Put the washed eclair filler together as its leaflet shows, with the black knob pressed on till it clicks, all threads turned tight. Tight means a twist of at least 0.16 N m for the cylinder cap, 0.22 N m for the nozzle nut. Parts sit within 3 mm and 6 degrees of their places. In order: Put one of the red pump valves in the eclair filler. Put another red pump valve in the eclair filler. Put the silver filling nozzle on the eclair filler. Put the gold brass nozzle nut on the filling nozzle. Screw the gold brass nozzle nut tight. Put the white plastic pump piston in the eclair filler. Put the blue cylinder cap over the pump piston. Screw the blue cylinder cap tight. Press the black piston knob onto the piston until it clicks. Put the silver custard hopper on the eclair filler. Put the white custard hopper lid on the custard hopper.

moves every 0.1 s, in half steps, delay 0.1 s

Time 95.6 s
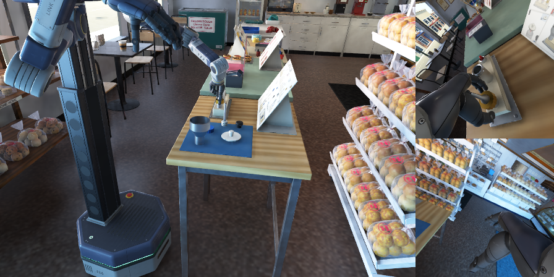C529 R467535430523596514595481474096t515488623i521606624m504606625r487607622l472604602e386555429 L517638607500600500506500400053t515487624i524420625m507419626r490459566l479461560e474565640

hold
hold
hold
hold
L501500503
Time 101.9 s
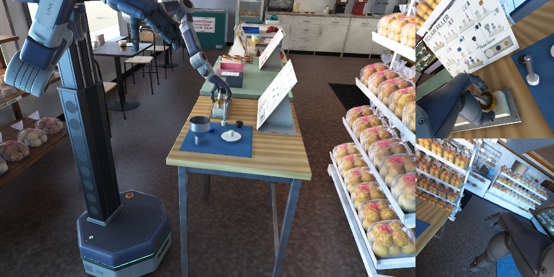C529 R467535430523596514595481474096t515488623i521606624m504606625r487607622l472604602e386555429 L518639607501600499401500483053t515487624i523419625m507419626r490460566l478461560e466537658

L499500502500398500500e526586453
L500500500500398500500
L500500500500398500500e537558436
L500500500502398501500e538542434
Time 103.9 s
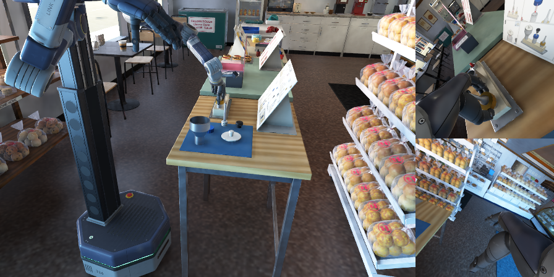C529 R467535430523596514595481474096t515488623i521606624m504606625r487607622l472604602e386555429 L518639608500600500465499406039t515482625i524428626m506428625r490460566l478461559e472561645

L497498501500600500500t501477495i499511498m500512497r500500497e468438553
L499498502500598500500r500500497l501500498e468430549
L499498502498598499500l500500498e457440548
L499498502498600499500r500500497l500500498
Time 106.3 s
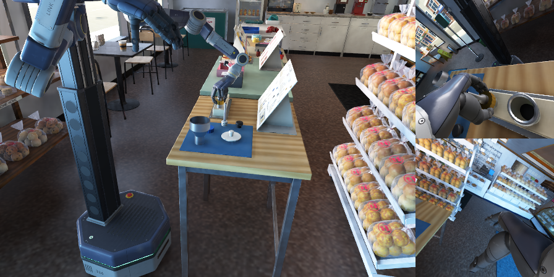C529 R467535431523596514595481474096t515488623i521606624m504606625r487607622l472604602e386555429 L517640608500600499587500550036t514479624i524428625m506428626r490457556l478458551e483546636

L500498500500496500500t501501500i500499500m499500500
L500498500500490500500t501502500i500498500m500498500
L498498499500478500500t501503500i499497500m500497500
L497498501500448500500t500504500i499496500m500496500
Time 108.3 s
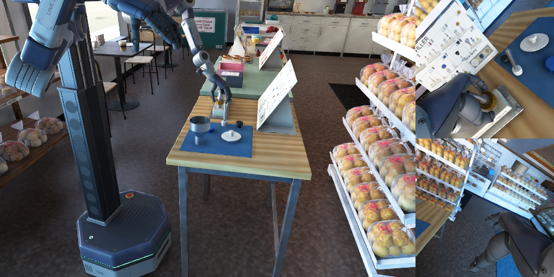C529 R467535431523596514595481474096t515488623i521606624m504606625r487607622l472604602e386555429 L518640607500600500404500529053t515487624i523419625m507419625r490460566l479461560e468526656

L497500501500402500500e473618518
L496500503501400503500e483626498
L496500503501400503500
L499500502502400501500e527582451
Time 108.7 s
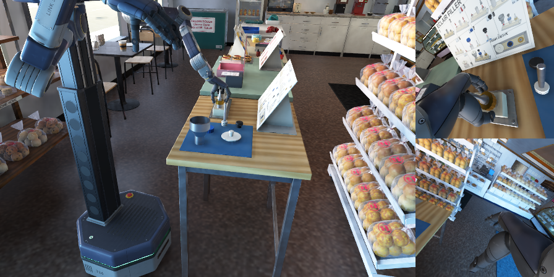C529 R467535430523596514595481474096t515488623i521606624m504606625r487607622l472604602e386555429 L518640607500600499408500461053t515487624i523419625m507419625r490460566l479461560e464546658

L500500500501398498500e536568440
L500500500501398498500e538554434
L500500500502398501500e536542435
L500498500500404500500
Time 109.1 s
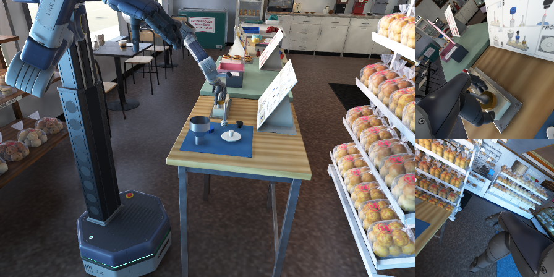C529 R467535430523596514595481474096t515488623i521606624m504606625r487607622l472604602e386555429 L517640608500600499460499408053t515487624i523419625m507419625r490460566l479461560e470561647

L500498500501438498500
L499500502502476501500
L499500502500496500500
hold
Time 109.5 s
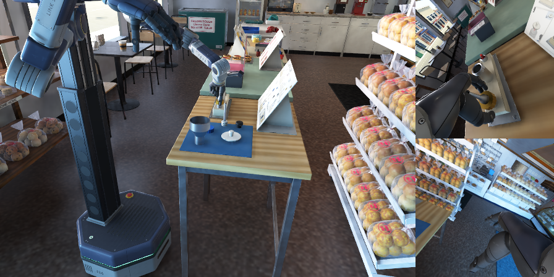C529 R467535430523596514595481474096t515488623i521606624m504606625r487607622l472604602e386555429 L517640607499600500506500400053t515487624i523419625m507419625r490460566l479461560e473567638

Lt500497500i500503500m500503500
Lt500495500i500505500m500505500
L501498503500502500500
L499498502500504500500t500496500i500505500m500504500
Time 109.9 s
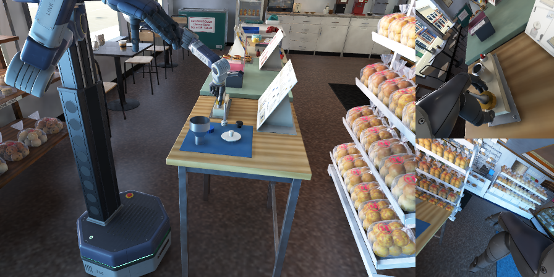C529 R467535430523596514595481474096t515488623i521606624m504606625r487607622l472604602e386555429 L517640607500600500506500400048t515485624i523422625m507422625r490460566l479461560e473567638

L499500502501506498500t500496500i500505500m500504500
L499500502501514498500i500505500m500504500e502490505
L497500501500526500500t500501500i500505500m500504500
L497500501500554500500t500494499i500503499m500502499r500500499l500500499
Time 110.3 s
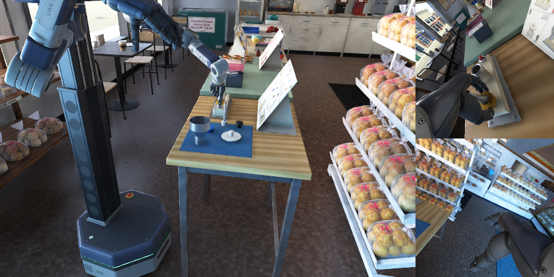C529 R467535430523596514595481474096t515488623i521606624m504606625r487607622l472604602e386555429 L518640607500600500500500400040t515481624i523427626m507426625r490460566l479461560e473566639

L499498502500582500500t500485497i500506498m500505498r500500497l500500498e485460546
L499498502500596500500t501477495i499510498m499508498l500500497
L499498502500598500500r500500497l501500497e473442556
L499498502498598499500t501478495i499511498m500509498r500500497e470434554
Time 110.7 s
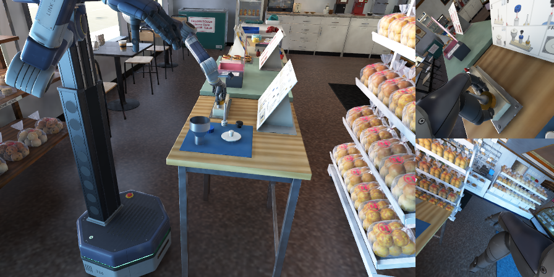C529 R467535430523596514595481474096t515488623i521606624m504606625r487607622l472604602e386555429 L518640607500600500448500415038t516480624i524428625m506428625r491460564l479461558e470559648

L499498502498600499500l501499497
L498498504500600500500r500500497
L499498502500598500500l500500498e459446540
L499498502498598499500r499500497l500500498
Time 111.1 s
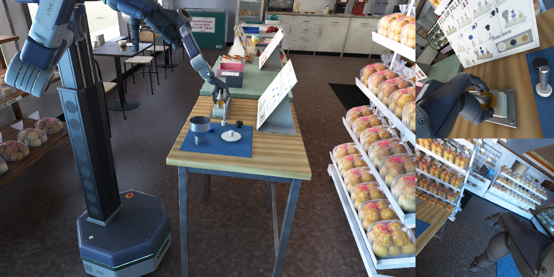C529 R467535430523596514595481474096t515488623i521606624m504606625r487607622l472604602e386555429 L518640607500600500404500473037t516480624i524428625m507428625r491460561l480460554e463545659

L499498502498600499500e504430502
L499498502498600499500
L499498502498600499500m499510497r500499498l500499499
L501498503498600499500e539468468
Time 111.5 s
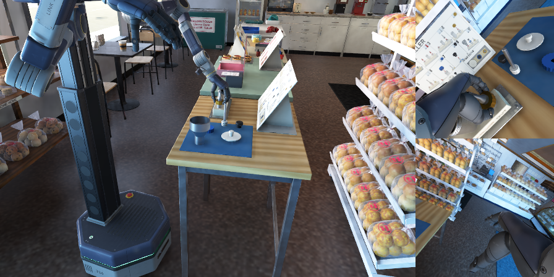C529 R467535431523596514595481474096t515488623i521606624m504606625r487607622l472604602e386555429 L517640607500600500411500546037t516479624i524428625m507427625r490460558l479460553e462531661

L502498501498598499500e531500475
L500498500500598500500r500498499l500499499e521534486
Re500500500 L500498500500600500500e514558489
L502498501500600500500e521574481
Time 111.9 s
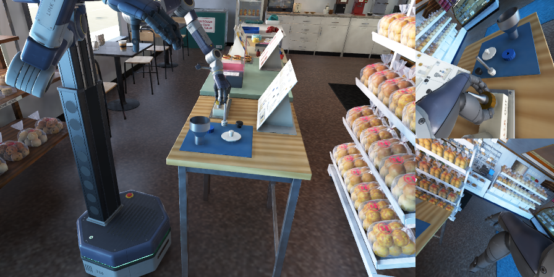C529 R467535430523596514595481474096t515488623i521606624m504606625r487607622l472604602e386555429 L517640607500600500466500594037t516480624i524428625m506428625r490459557l479459552e468530656

L502498501500598500500e527574469
L502500501500598500500
L502500501500598500500
L500498500501598498500e556526425
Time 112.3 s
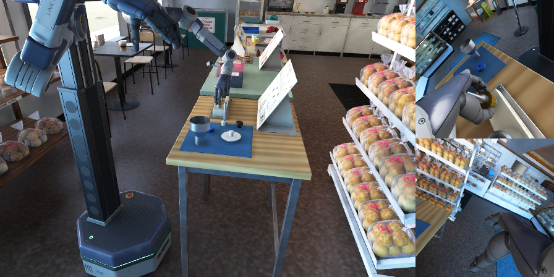C529 R467535431523596514595481474096t515488623i521606624m504606625r487607622l472604602e386555429 L517640608500600499539501592037t516479624i524428625m506427625r490458556l478459551e474543650

L500498500501594498500
L500498500500562500500
Lt499485497i498508498m501507498r499499499
Lt499486497
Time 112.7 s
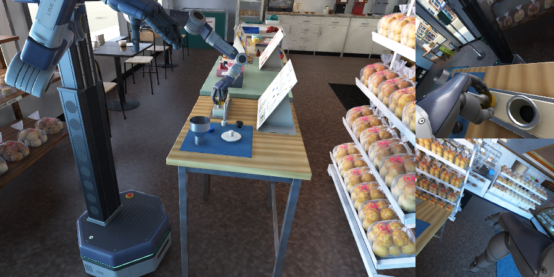C529 R467535430523596514595481474096t515488623i521606624m504606625r487607622l472604602e386555429 L517640608500600499586500551037t516479624i524428625m506427625r490458556l478459551e483547637

hold
hold
Lm500507498
L498498499
hold
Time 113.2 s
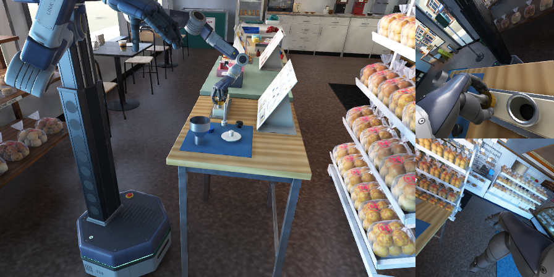C529 R467535430523596514595481474096t515488623i521606624m504606625r487607622l472604602e386555429 L517640608500600500587500550037t515480624i524428625m506427625r490457556l478458551e483547636

hold
Lt500492499i499505499m500504499
L498498499500498500500t500499500i500501500m500501500
L498498499500492500500t500501500i500499500m500499500
L498498499500478500500t500502500i500497500m500497500
L498498499500444500500t500503500i500496500m500496500
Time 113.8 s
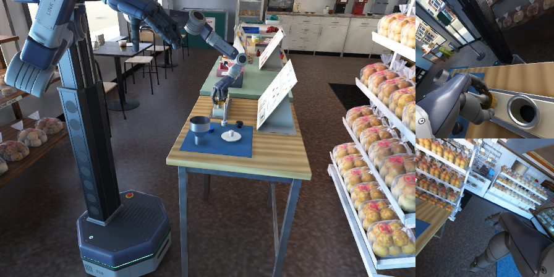C529 R467535430523596514595481474096t515488623i521606624m504606625r487607622l472604602e386555429 L517640607500600500584500554041t515482624i524427625m506426625r490457556l478458551e483547637

L497498501500410500500t500506500i500494500m500494500r500501502l500501501
L496498503500394500500t500505500r500502504l500501504
L496498503500390500500t500503500l500501503
L497498501500390500500r500501506l501501505
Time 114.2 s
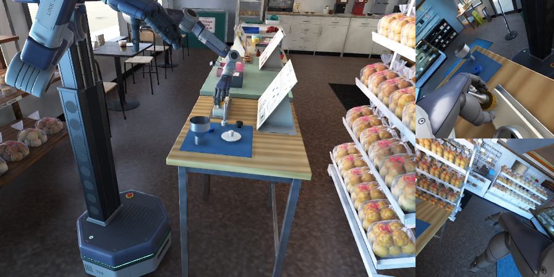C529 R467535431523596514595481474096t515488623i521606624m504606625r487607622l472604602e386555429 L517640607500600500533500594052t515487624i524421625m506420625r490459558l478459553e473546650

L498498499498390499500
L498498499499390497500r500500504l500500503
L498498499500394500500l500500502
L497498501500416500500r500500502
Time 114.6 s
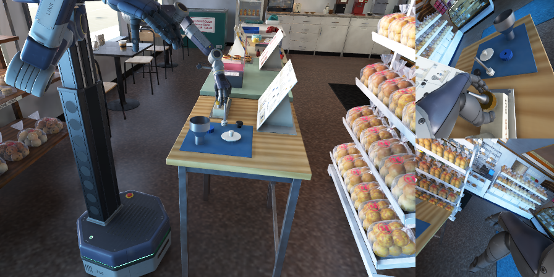C529 R467535431523596514595481474096t515488623i521606624m504606625r487607622l472604602e386555429 L517640607500600500453500588052t515487624i524420625m506420625r490459564l478460557e460539662

L496500500499438497500l501500501
L498500499501446498500l501500501
L498498499500448500500r500501501e540464466
L500498500500444500500l500501501e528480476
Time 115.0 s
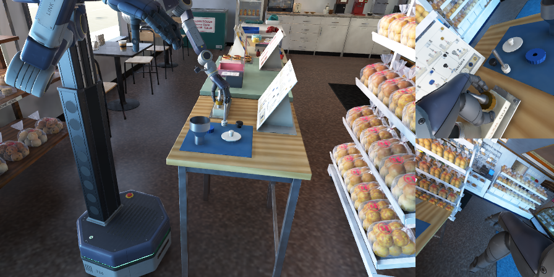C529 R467535431523596514595481474096t515488623i521606624m504606625r487607622l472604602e386555429 L518640607500600500417500556052t515487624i524420625m506420625r490459565l479460559e464528659

L499500502500438500500
L496500503500434500500e514516489
L499500502501422498500e497556505
L499500502502404501500e480602517
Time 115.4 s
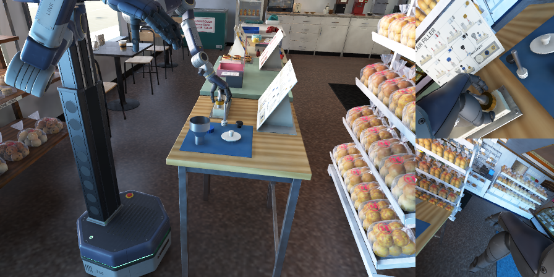C529 R467535430523596514595481474096t515488623i521606624m504606625r487607622l472604602e386555429 L518640607500600499401501511052t515487624i524420625m506420625r490460566l478461560e469527655

L496500503501394503500e489618499
L495500502501392503500
L500500500502392501500e531584448
L500500500503390499500
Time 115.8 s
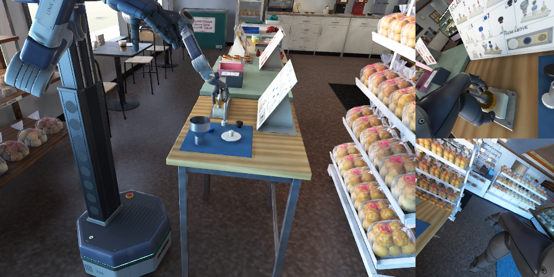C529 R467535431523596514595481474096t515488623i521606624m504606625r487607622l472604602e386555429 L517640607499600499422499437052t515487624i524420625m506420625r490460566l478461560e467549655

L500500500501390498500e534562434
L500500500500390500500e536542435
L500498500500420500500
L499498502502464501500
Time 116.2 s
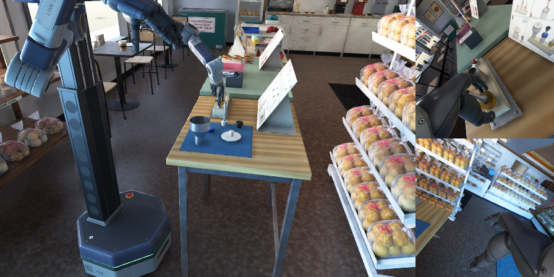C529 R467535430523596514595481474096t515488623i521606624m504606625r487607622l472604602e386555429 L517640607500600499491499400052t515487624i524420625m506420625r490460566l478461560e474561642

hold
hold
hold
hold
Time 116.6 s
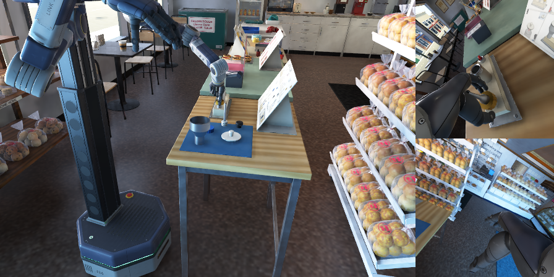C529 R467535430523596514595481474096t515488623i521606624m504606625r487607622l472604602e386555429 L517640607499600500499500400052t515487624i524420625m506420625r490460566l478461560e475563639

L500500500
hold
L499500502
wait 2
Lt500499500i500501500m500501500
Lt500495500i500505500m500505500
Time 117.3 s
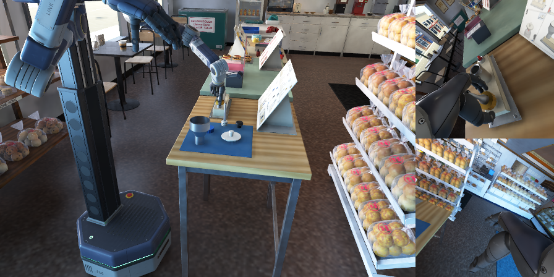C529 R467535430523596514595481474096t515488623i521606624m504606625r487607622l472604602e386555429 L517640607500600500499500400052t515487624i524420625m506420625r490460566l478461560e475563639

L499500502498502499500
L499500502498504499500t500495500i500505500m500505500
L499498502500506500500t500496500i500505500m500505500
L497498501501514498500t500496500i500505500m500505500
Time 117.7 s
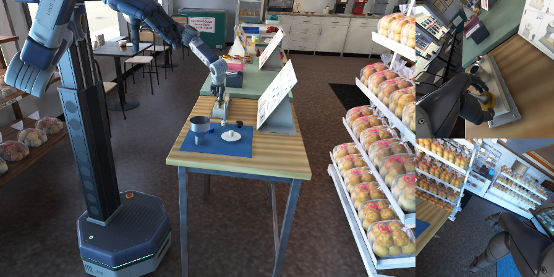C529 R467535430523596514595481474096t515488623i521606624m504606625r487607622l472604602e386555429 L518640607500600499497499400042t515482624i524426625m506425625r490460566l478461560e475563640

L497498501501528498500t499500500i500505500m500505500
L499498502500558500500t500495499i499503499m500503499e493472528
L500500500500588500500t501483496i499507498m500507497r500499498l501499498e486452545
L498500499500602500500t502472493i498511497m500511496r500500497
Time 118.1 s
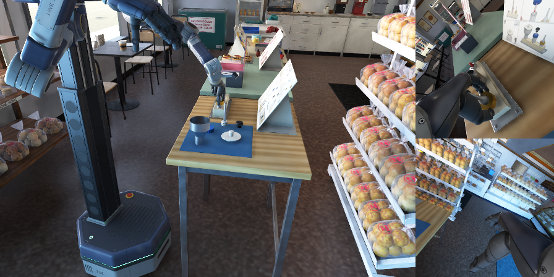C529 R467535430523596514595481474096t515488623i521606624m504606625r487607622l472604602e386555429 L518640608500600500465500406039t515482624i524428625m506428625r490460566l478461560e474560643

L499498502500604500500t502471492i499513497m500512496l501499497e472434555
L499498502498604499500t502471492i498515497m500514496r500500497
L499498502498602499500r500500497l501500498e449450555
L497498501498602499500l500500498e439466552
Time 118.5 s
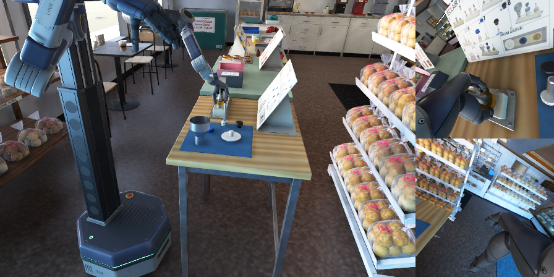C529 R467535430523596514595481474096t515488623i521606624m504606625r487607622l472604602e386555429 L518640607500600500409500459036t515480624i524429625m506428625r490460562l479460556e468547655

L497498501498604499500r500500497l500500498
L499498502498604499500
L499498502498604499500r500499497l500499498
L500498500498602499500
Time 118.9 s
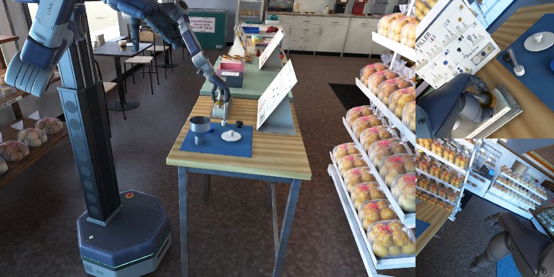C529 R467535431523596514595481474096t515488623i521606624m504606625r487607622l472604602e386555429 L517640607500600500403500526036t516479624i524429626m506428625r490460560l479460554e460536662

L500498500500602500500e546464463
L500498500500604500500m499514495r500499498l500499498e534498473
L500498500498604499500e522532484
Re504500500 L500498500500604500500e518558487
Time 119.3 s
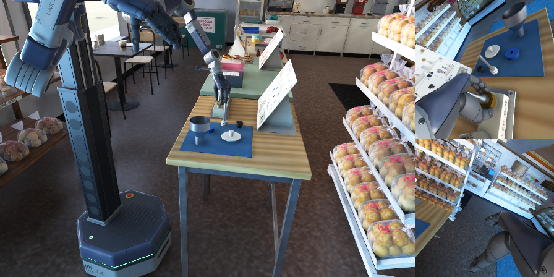C529 R467535430523596514595481474096t515488623i521606624m504606625r487607622l472604602e386555429 L517640607501600500459500591036t516479624i524429626m506428625r490459557l478459552e467528657

Re498496499 L500498500500602500500r500498499e522574480
L500498500502602501500e533570463
L497498501502596501500t497472492
L496498503501560503500
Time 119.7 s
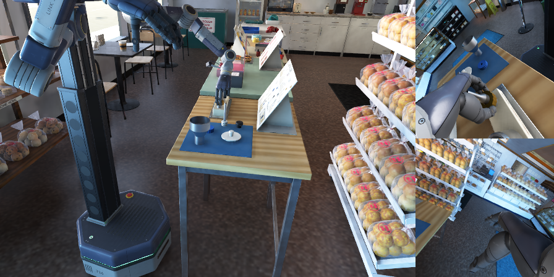C529 R467535431523596514595481474096t515488623i521606624m504606625r487607622l472604602e386554428 L518641607501600500534500594035t523478624i523428626m504429625r490457556l478458551e472542652

L499498502499522502500t489474492i499516496
L499498502
Lt485475491m502513495
L499498502501506498500
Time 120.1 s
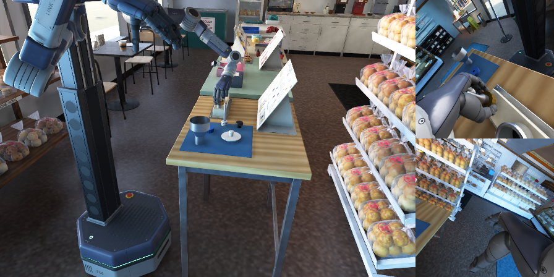C529 R467535430523596514595481474096t515488623i521606624m504606625r487607622l472604602e386554428 L517640607500600499549501587034t525477624i524428626m504429625r490457556l478458551e476544647

L500498500501524498500t484475491e511512483
L500498500500540500500
L505498498498530499500t485475492i499513496m501515495
hold
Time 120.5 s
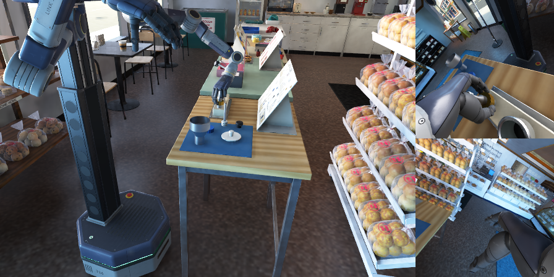C529 R467535431523596514595481474096t515488623i521606624m504606625r487607622l472604602e386554429 L517641608500600500564501577033t519477624i524431625m505427625r490457556l478458551e477546645

L505498496
hold
L504498497501504498500
L504498497501522498500t489474492i498512497
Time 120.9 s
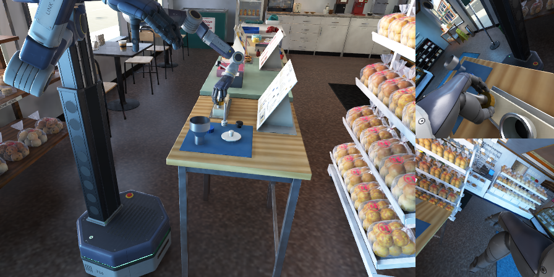C529 R467535431523596514595481474096t515488623i521606624m504606625r487607622l472604602e386554429 L517641608499600500566501576034t517478624i525430625m505427625r490457556l478458551e478546643

L505498496500538500500
L504498497498530499500
hold
L497498501501504498500t499475493i497515496m501515495
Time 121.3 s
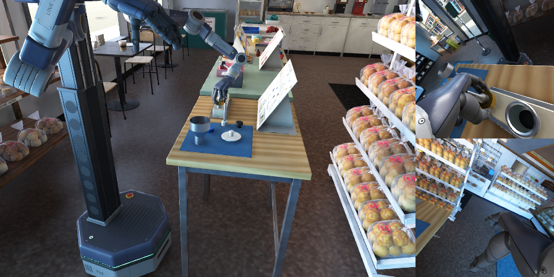C529 R467536430523596514595481474096t515488623i521606624m504606625r487607622l472604602e386554429 L518641607500600499578501562034t506477623i525428625m505428625r490457556l478458551e481547639

Lt505476494i497516496
L499498502500502500500
L499498502t507475493
hold
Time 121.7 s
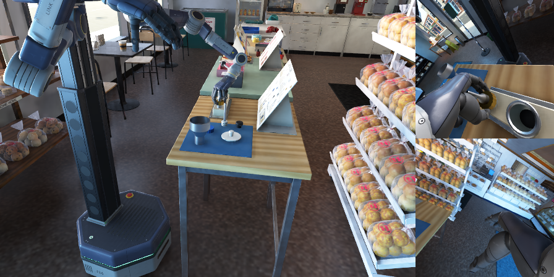C529 R467535430523596514595481474096t515488623i521606624m504606625r487607622l472604602e385554429 L518640607500600500579501561034t506478623i525428625m506429625r490457556l478458551e482547638

L498498504500504500500t507475493m500513495
L498498504500522500500
L496498503501536498500t508475493
L495498504501528498500
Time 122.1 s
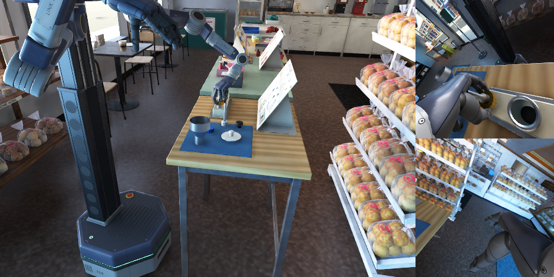C529 R467535430523596514595481474096t515488623i521606624m504606625r487607622l472604602e385554429 L518640607500600499583501556035t509478624i525428626m506429625r490457556l478458551e483547637

hold
hold
hold
L496498507502522501500
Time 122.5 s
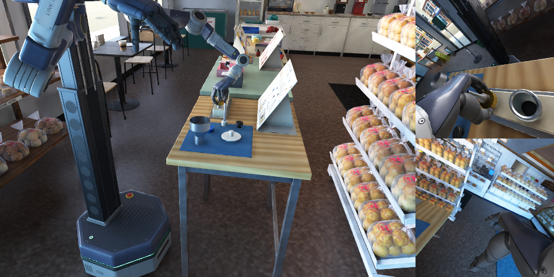C529 R467535430523596514595481474096t515488623i521606624m504606625r487607622l472604602e385554429 L518640607501600499589500546036t513479624i524427626m506430625r490457556l478458551e484546635

L496498507502540501500
L496500507500532500500t503473492i497517495
L496500507
hold
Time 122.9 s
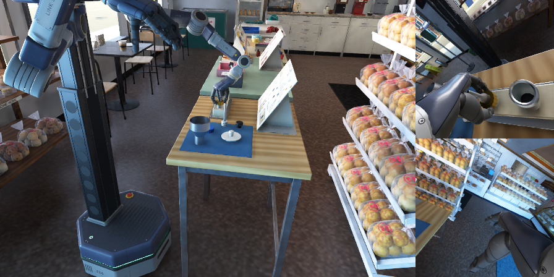C529 R467536430523596514595481474096t515488623i521606624m504606625r487607622l472604602e385554429 L518640606500600499596500528035t515479624i523427625m506430624r490457556l478458551e486546631

Lt501473492m501510497
Lt501479495i499514497m501508498
L496498507502500501500t500493499i500505499m500503499
L496500507502498501500t500501500i500499500m500499500e497512501
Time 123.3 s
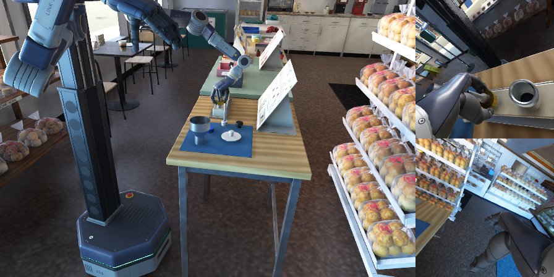C529 R467535430523596514595481474096t515488623i521606624m504606625r487607622l472604602e385554429 L518640606500600499596500528036t515479624i523427625m506430625r490457556l478458551e486546631

L498500508502492501500t500502500i500498500m500498500e492516507
L496500507500478500500t501503500i500497500m500497500e489514517
L497500505500446500500t501504500i500496500m500497500e475510539
L499500502500414500500t501506500i500494500m500493500r500502504l501502502
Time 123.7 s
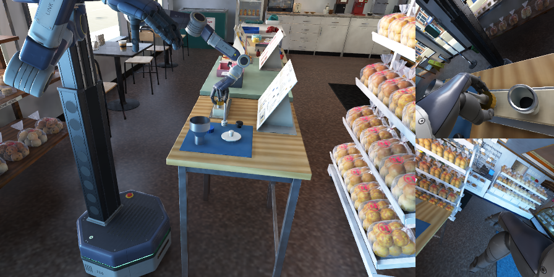C529 R467535430523596514595481474096t515488623i521606624m504606625r487607622l472604602e386554429 L517640607500600500592500540042t515482624i523424625m505426625r490457556l478458551e484548633

L497498501500400500500t500504500i500496500m501492500l501503503
L498498499498398499500m501494500r500502507l501502506
L498498499498396499500i501500500m501499500r500500504
L498496499498396499500m500501500r500500504l500500503
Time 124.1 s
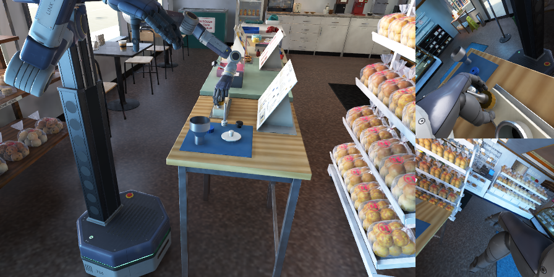C529 R467535431523596514595481474096t515488623i521606624m504606625r487607622l472604602e386555429 L518641608500600500542500591053t515487624i523420625m506418625r490459561l479461556e473549649

L498496499498396499500l500500502
L496498498498396499500r500500502l500500502
L498498499500398500500r500500502
L498498499500402500500
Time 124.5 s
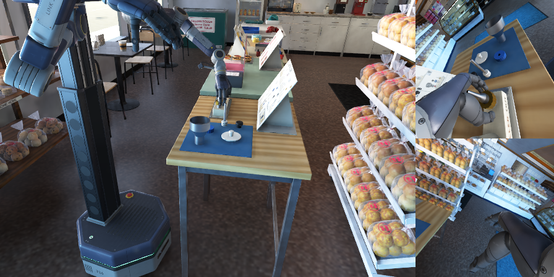C529 R467535431523596514595481474096t515488623i521606624m504606625r487607622l472604602e386555428 L518641608500600500466500594053t515487624i524420625m506419625r490459564l479461559e459545662

L496498498498422499500r500501501l500500501
L497498496498446499500
L498500499501460498500
L498498499501462498500
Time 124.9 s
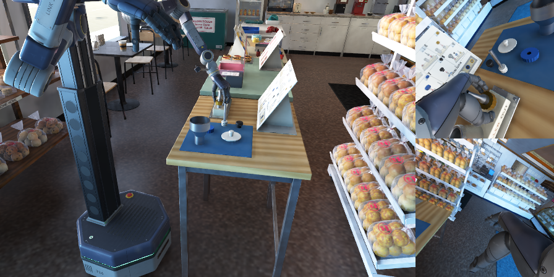C529 R467535430523596514595481474096t515488623i521606624m504606625r487607622l472604602e386555428 L518640607500600500423500564053t515487624i524420625m506419625r490460566l478461560e461532661

L497498501500462500500e528476476
L496498503500474500500
hold
L497500501
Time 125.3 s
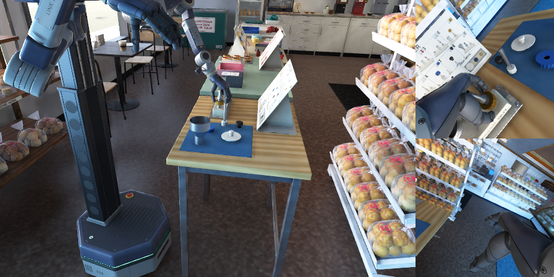C529 R467535430523596514595481474096t515488623i521606624m504606625r487607622l472604602e386554429 L517640607500600500411500546053t515487624i524420625m506419625r490460566l478461560e467526657

hold
Lt500497500i500503500m500502500
Lt500495500i500505500m500505500
L497500501500502500500t500495500i500505500
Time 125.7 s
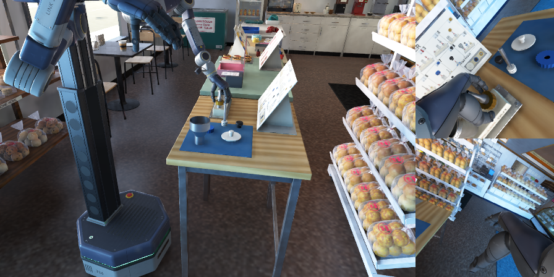C529 R467535431523596514595481474096t515488623i521606624m504606625r487607622l472604602e386554429 L518640607500600500411500546050t515486624i524421625m506420625r490460566l478461560e467526657

L497500501500504500500t500495500i500505500m500505500
L499498502500506500500t500496500i500505500m500505500
L499498502500512500500t500496500i500505500m500505500
L497498501500522500500t500501500i500501500m500502500
